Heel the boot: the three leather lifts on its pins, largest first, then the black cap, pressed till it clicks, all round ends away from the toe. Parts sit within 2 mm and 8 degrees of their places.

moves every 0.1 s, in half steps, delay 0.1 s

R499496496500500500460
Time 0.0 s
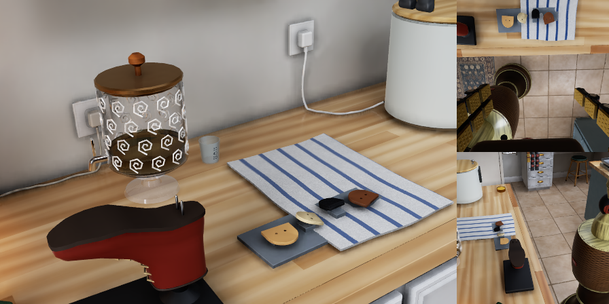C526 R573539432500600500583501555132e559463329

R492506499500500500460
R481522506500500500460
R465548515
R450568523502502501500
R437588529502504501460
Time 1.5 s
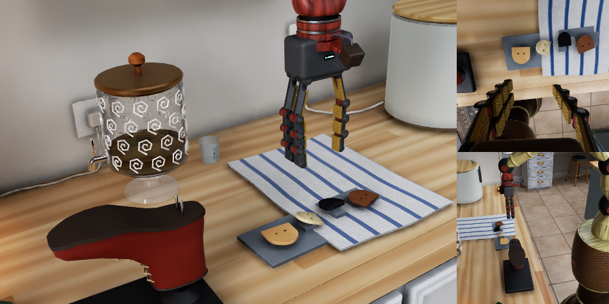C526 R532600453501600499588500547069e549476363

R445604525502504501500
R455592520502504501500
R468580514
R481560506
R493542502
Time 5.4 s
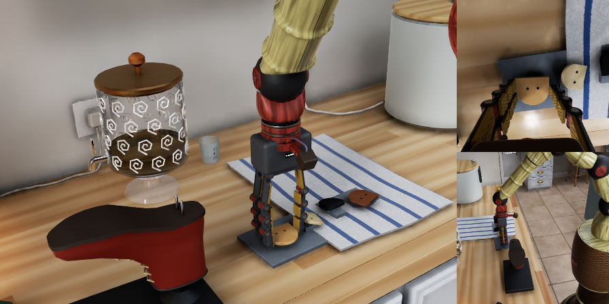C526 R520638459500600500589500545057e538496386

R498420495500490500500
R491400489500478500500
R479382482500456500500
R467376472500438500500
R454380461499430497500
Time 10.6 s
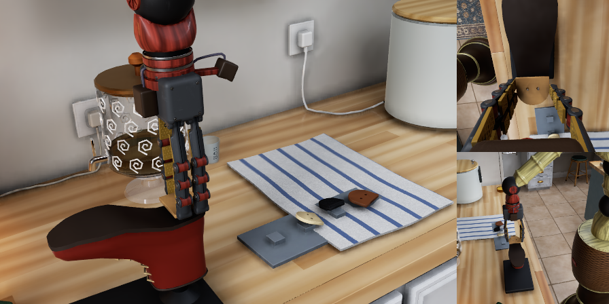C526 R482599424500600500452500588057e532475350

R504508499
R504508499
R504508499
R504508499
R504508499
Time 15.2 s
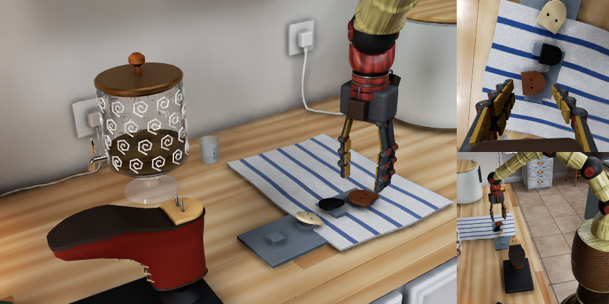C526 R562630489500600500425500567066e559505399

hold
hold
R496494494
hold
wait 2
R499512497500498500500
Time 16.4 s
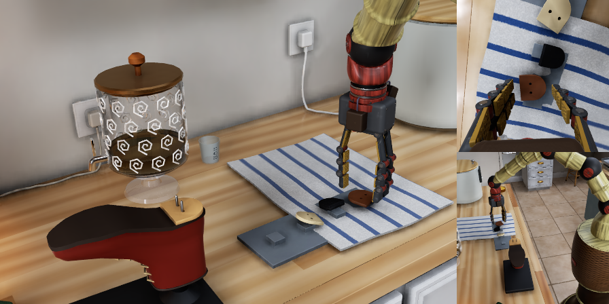C526 R562636489500600500425500566066e559508401

R499506496
hold
hold
hold
R499496497500500500469
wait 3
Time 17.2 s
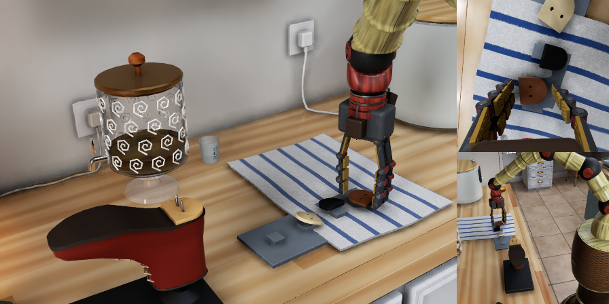C526 R561639489500600500425500566066e559509402

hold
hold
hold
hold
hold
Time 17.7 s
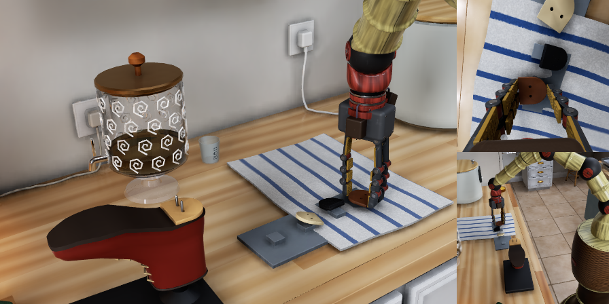C526 R561639489500600500425500566048e559509402

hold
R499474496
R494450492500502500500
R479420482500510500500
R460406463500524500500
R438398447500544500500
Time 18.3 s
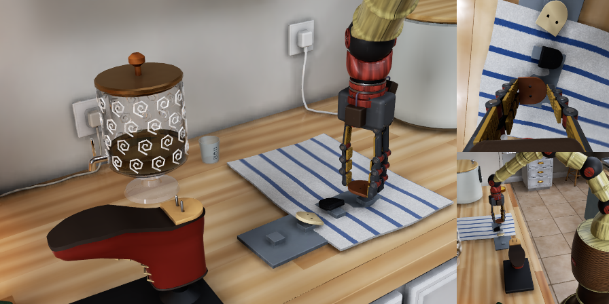C526 R560631487500600500426500568049e558504398

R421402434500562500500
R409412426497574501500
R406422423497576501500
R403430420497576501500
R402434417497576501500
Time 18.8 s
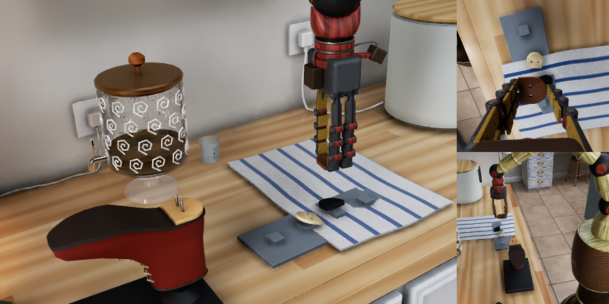C526 R541608472500600501470499595049e550487380

R399436414497578501500
R399440414499578504500
R397446413499576504500
R396452411497576501500
R394458410497576501500
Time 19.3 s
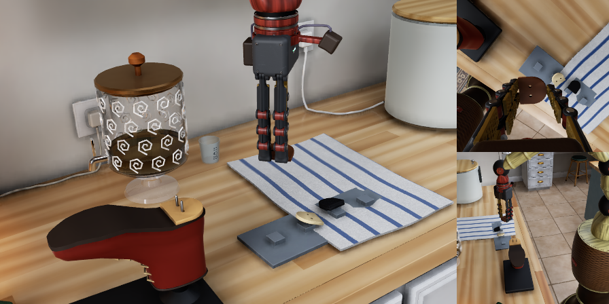C526 R515593451500600501536499593048e543476361

R393464412497576501500
R399476414497568503500
R407490421499558504500
R427510436499540504500
R446526454499524502500
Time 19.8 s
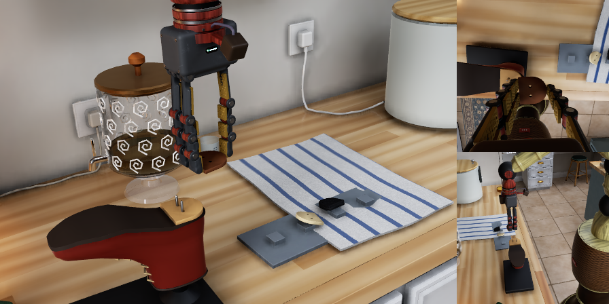C526 R489586430501600501583499556048e538472348

R471534475497510501500
R491534490497504501500
R501518498
hold
R503496497
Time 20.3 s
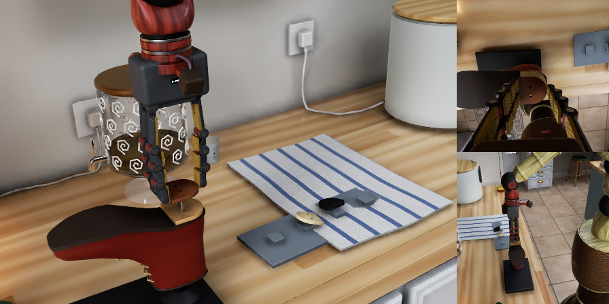C526 R481594424500600500588500547048e534474348

hold
hold
hold
hold
R506496502
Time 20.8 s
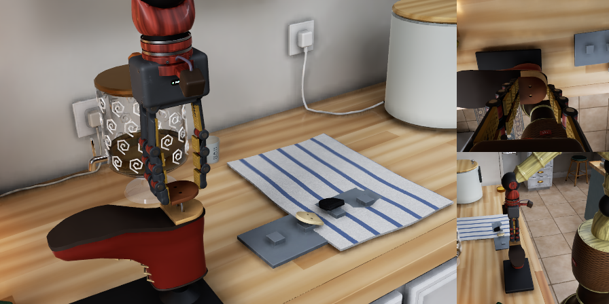C526 R481594423500600500588500547048e534474348

R508496503
hold
hold
R503498499
hold
R503498499
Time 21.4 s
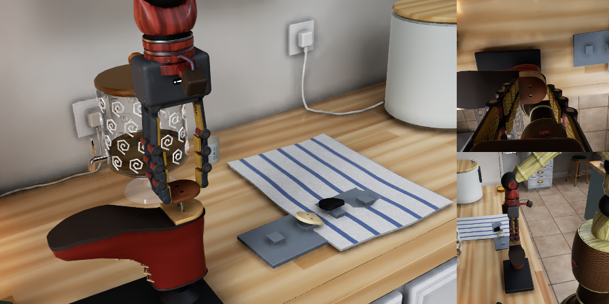C526 R482594424500600500588500547048e534474348

R503502499
R501506496
R501510496
R503508499
R504508499
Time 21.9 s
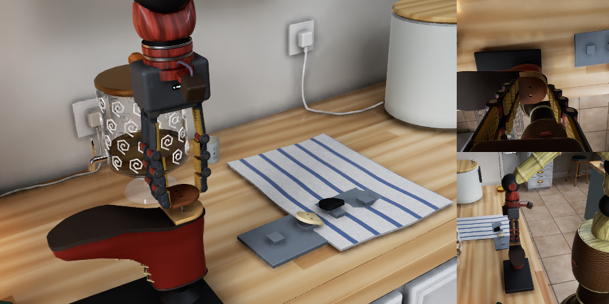C526 R482596424500600500588500547048e533474349

R504508499
R503510499
R503510499
R503510499
R504508499
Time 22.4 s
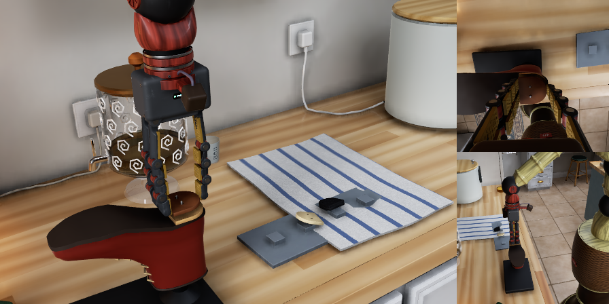C526 R482599424500600500588500547048e533475350

R504508499
R505506498
R503506497
hold
hold
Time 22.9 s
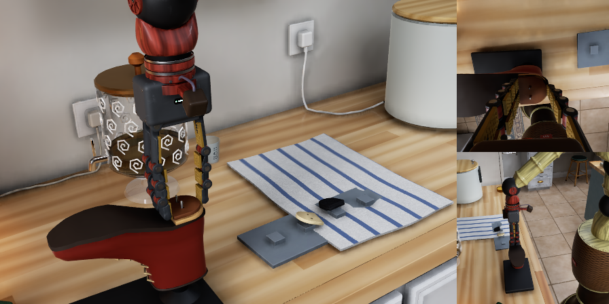C526 R482600424500600500588500547048e532475351

R503500499500500500512
R503498499
hold
hold
hold
hold
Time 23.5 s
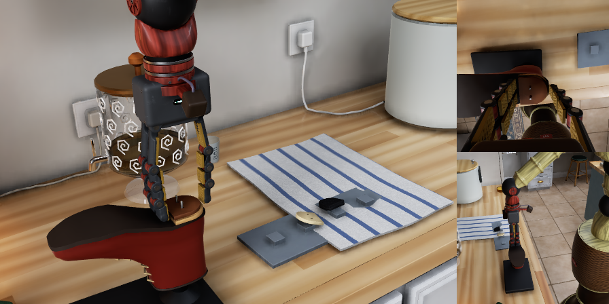C526 R481600424500600500588500547060e532475351

hold
R504496499
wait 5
R503496497
hold
hold
hold
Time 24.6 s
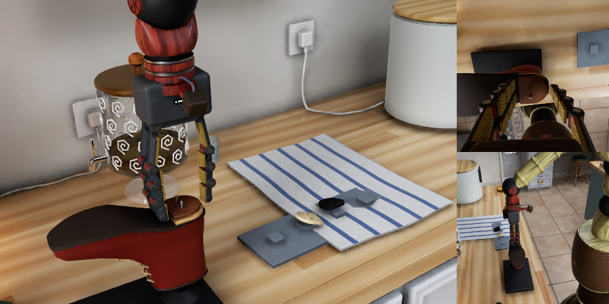C526 R482600423500600500588500547060e532475350

R504476499
R506452502
R515430512499494502500
R529428521499486504500
R551444543498472506500
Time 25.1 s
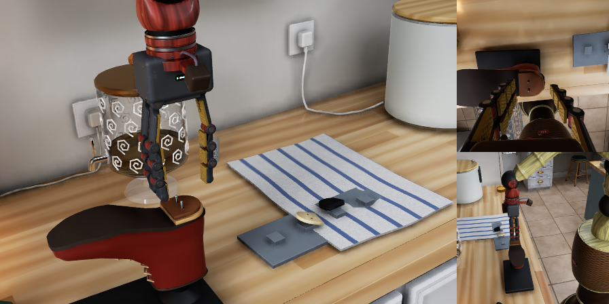C526 R483591425499600500587501549061e535473348

R570472560495460509500
R588508577494448511500
R596530584495442513500
R598548585499438516500
R597558580500438517500
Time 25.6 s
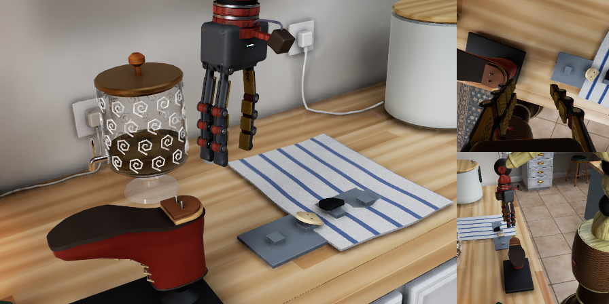C526 R502589442490599493560511579061e541475356

R594568577502438518500
R590574576504438518500
R587578573505438521500
R582582569505440521500
R576584562508444520500
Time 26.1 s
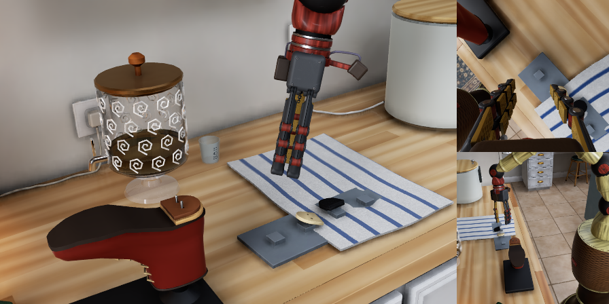C526 R525608462478596485507517598060e549487379

R566584555509452518500
R549576540508466513500
R534564529506478508500
R518548515
R507536505
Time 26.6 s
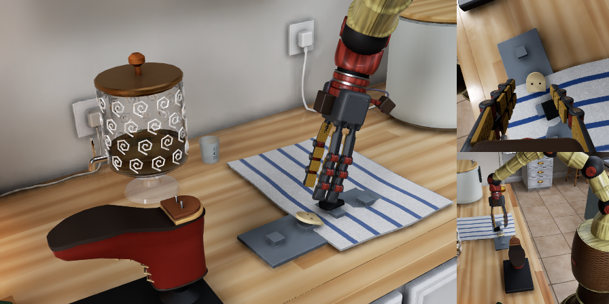C526 R539627474470594481473511596060e557504397

R501518498503500499500
hold
hold
hold
hold
R497498497
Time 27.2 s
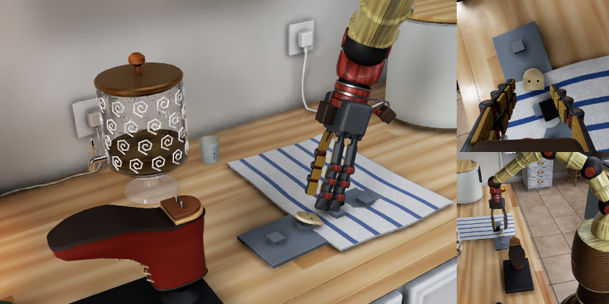C526 R539631475471594482473510596060e558508400

R495498496
Re495500509
hold
hold
hold
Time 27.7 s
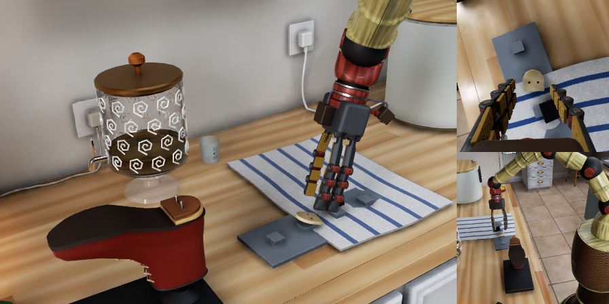C526 R539631475471594482473510596060e558507400

R494508494
R488520492500502500500
R486530491
R488526492
R490522492
R494514494
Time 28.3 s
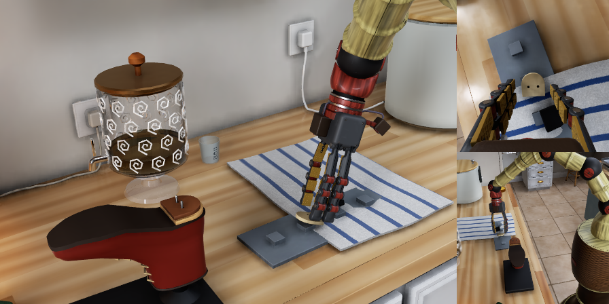C526 R536637474471594482474511596060e557509401

R496506494
hold
R499496496
hold
hold
R499496497500500500470
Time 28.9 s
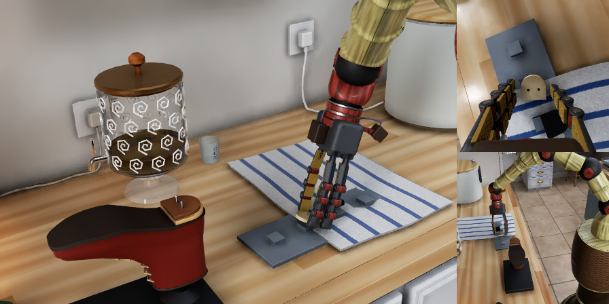C526 R536639473471594482474510596060e556510402

hold
hold
hold
hold
hold
hold
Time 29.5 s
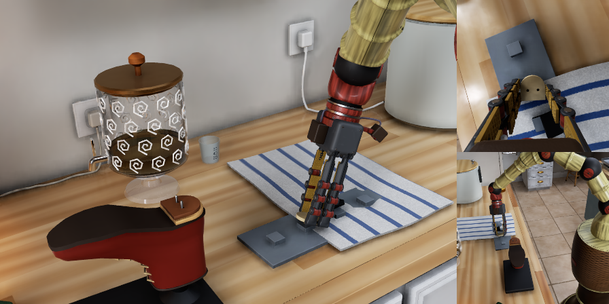C526 R536639473471594482474511596044e556510402

hold
hold
hold
R499478496
R499454496501502498500
R496424494498514495500
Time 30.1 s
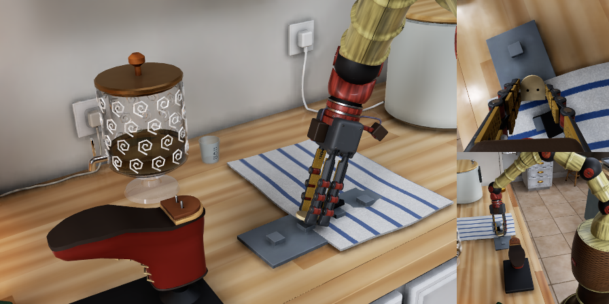C526 R536637473471594482474511596043e556510401

R491410490493528491500
R486410487489546488500
R481418481487560483500
R475424474486570480500
R470426471486574480500
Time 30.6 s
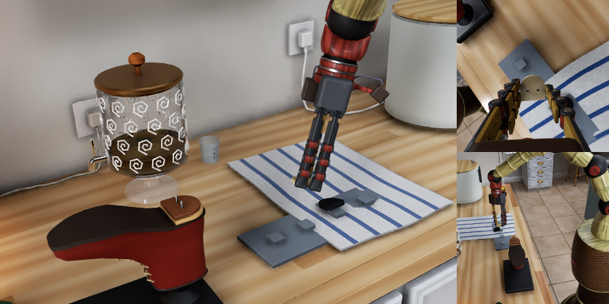C526 R532617470475596485511518598043e554498392

R464430464485576482500
R461436461487578483500
R456442457489578483500
R452446456489576483500
R449450453491576484500
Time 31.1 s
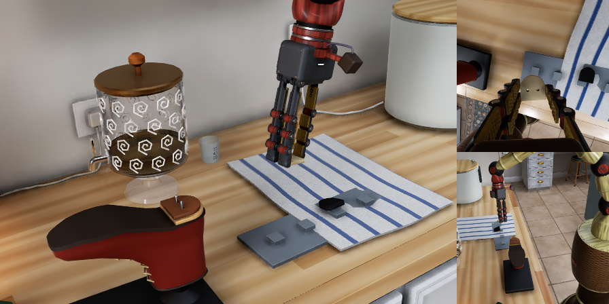C526 R523601461482598490572521566043e549485378

R448456450490578486500
R446460447492578487500
R446464447494578487500
R444468447496578488500
R443472446496580488500
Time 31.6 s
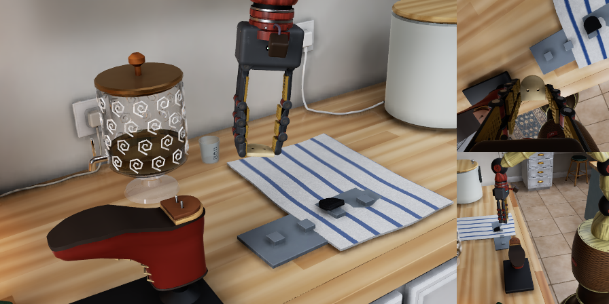C526 R509592449489599493599512504043e544477364

R441474444498580489500
R441478444497580490500
R442484442499578491500
R443488444501578492500
R444494447500572494500
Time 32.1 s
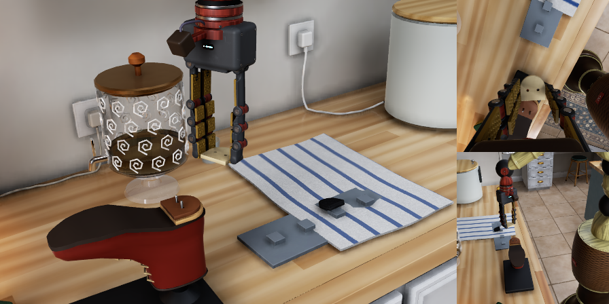C526 R494587435496600498579502439043e539473353

R446500449502564494500
R451512451501550496500
R456524455501534498500
R472528471500518500500
R488526487
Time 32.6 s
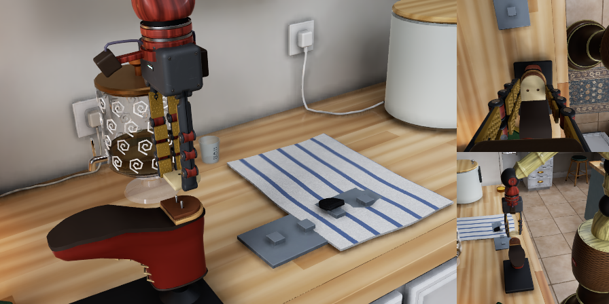C526 R481590423501600500545500411043e535472347

R501516496499502502500
hold
hold
hold
hold
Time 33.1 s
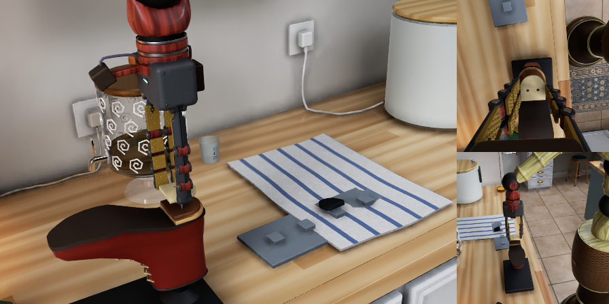C526 R480594422500600500543500410043e533473348

hold
hold
R506498502
R508496503
hold
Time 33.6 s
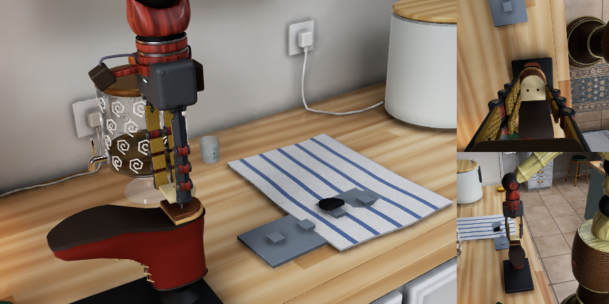C526 R480594423500600500544500410043e533473348

hold
hold
R503500499
R503504499
R503508499
R502508501
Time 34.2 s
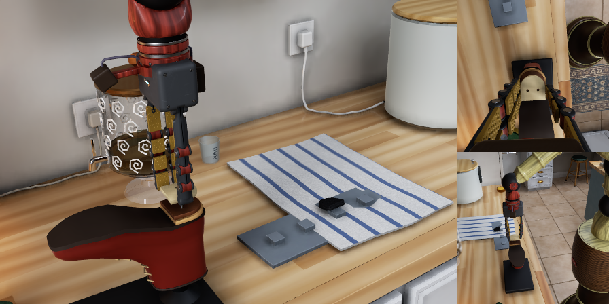C526 R480594423500600500544500410043e533473348

R503508499
R504508499
R504508499
R503508499
R503508497
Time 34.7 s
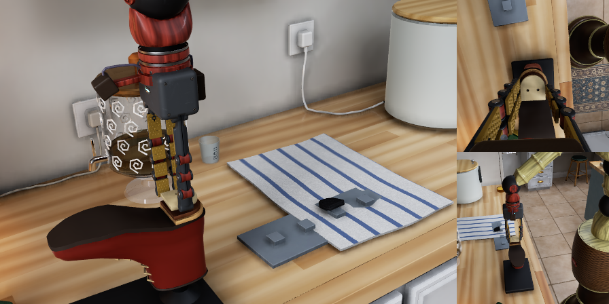C526 R480597423500600500544500410043e533474349

R503508497
R505508498
hold
hold
R505500498500500500510
R505498498
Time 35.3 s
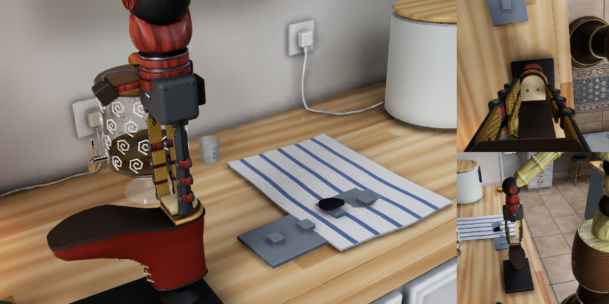C526 R480599423500600500544500410043e532474350

hold
hold
hold
hold
R502496501
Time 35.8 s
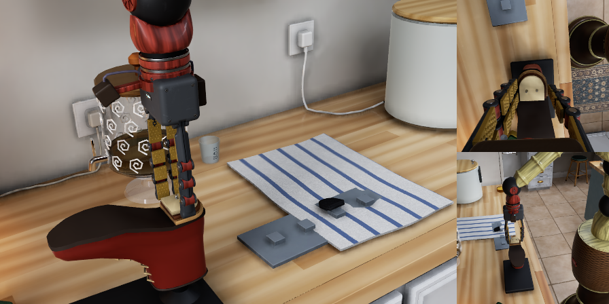C526 R481599423500600500544500410053e532474350

hold
hold
hold
R504476499
R506454502
R513432511500494500500
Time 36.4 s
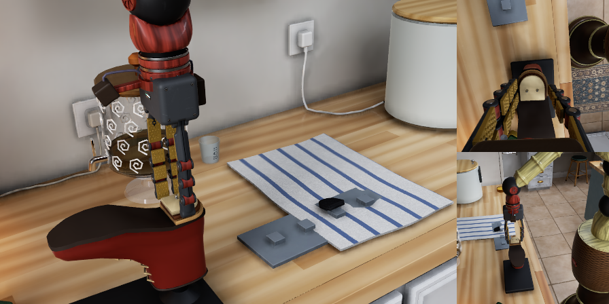C526 R481598423500600500544500410053e532474349

R528430523498486499500
R547444546494472498500
R568468566492456497500
R583498584489442496500
R591520591489434496500
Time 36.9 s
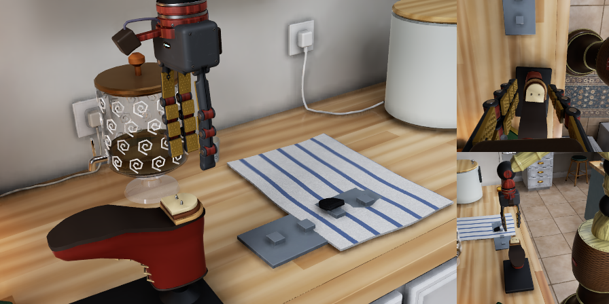C526 R489584431501600498559497420053e536472350

R594538590489432496500
R592546587488430498500
R591552587488430498500
R589560584487430500500
R587564583487432502500
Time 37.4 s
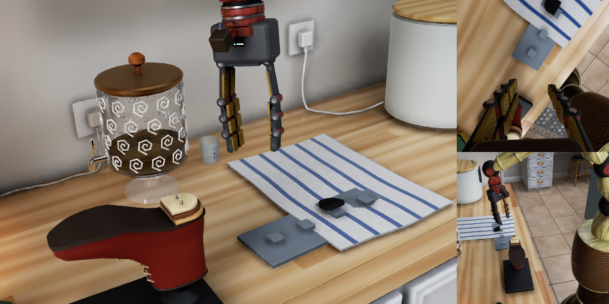C526 R511593454506599488594490468053e538482371

R584568580486432504500
R582572580486432504500
R579578576486432504500
R571578569487438506500
R562576560488448504500
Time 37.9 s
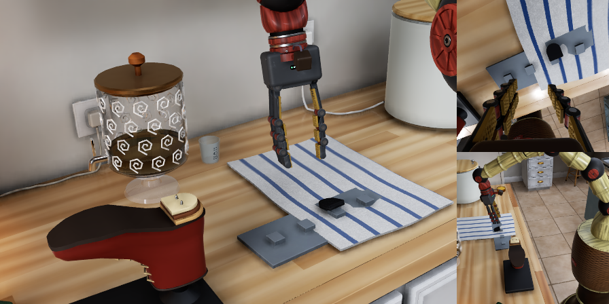C526 R532611475511597480596494527053e542500395

R548568544492464504500
R534560531497478501500
R519544517500490500500
R508532507
R500516500
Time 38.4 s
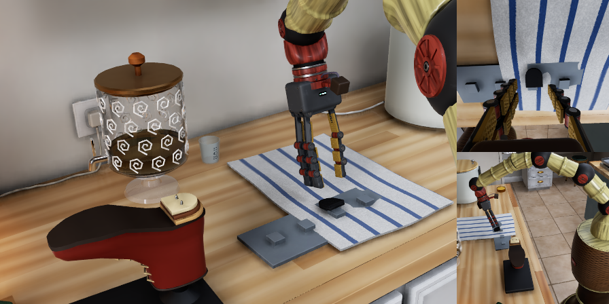C526 R544628487514596476584501554053e545516408

R499506497
hold
hold
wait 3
R498494495
R496494494
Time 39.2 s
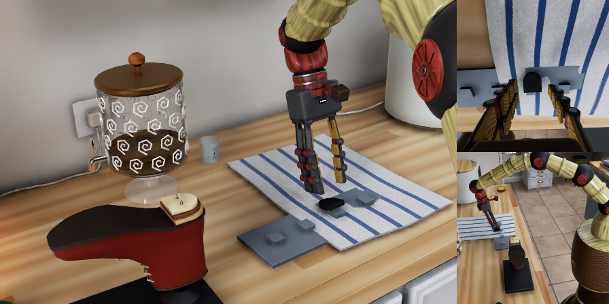C526 R544630487515596476584501554053e545518409

hold
hold
hold
R503510492
R506524489502498501500
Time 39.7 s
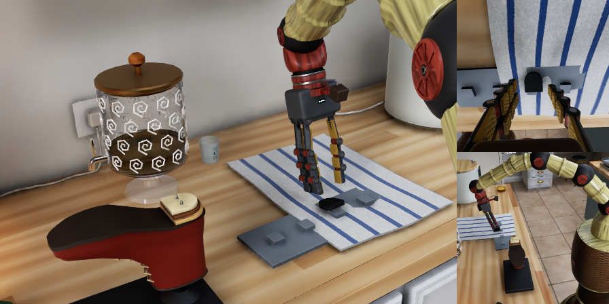C526 R544630487515596476584501554053e545518409

R506532487
R506528489
R503522491
R503514492
R501504496
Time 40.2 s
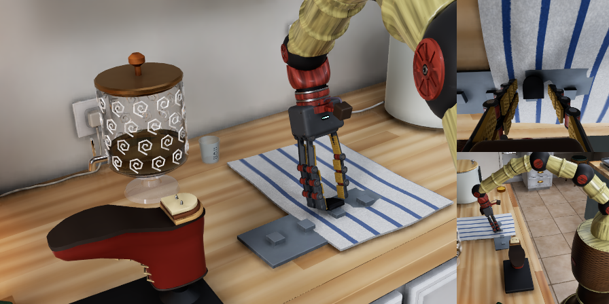C526 R545638485515596477584500554053e545520409

hold
R499496496
hold
hold
R499496497500500500470
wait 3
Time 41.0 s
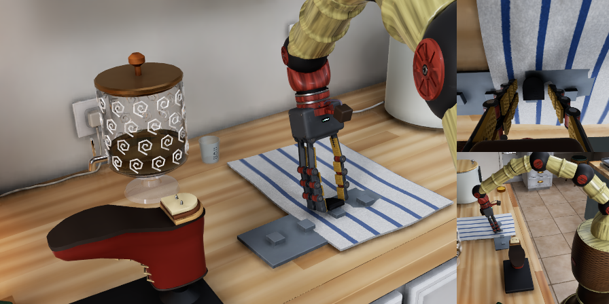C526 R545639485515596477584500554053e545520409

hold
hold
hold
hold
hold
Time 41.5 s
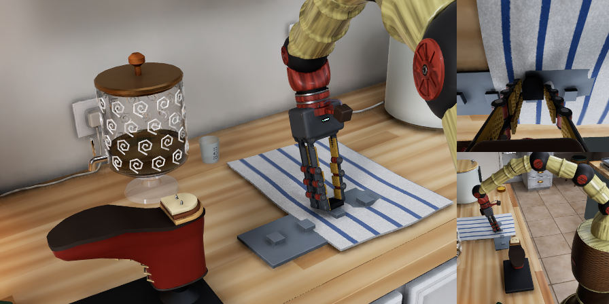C526 R545639485515596477584501554037e545520409

hold
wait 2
R499478496
R496454492501502498500
R484426484503508499500
R471408469505518498500
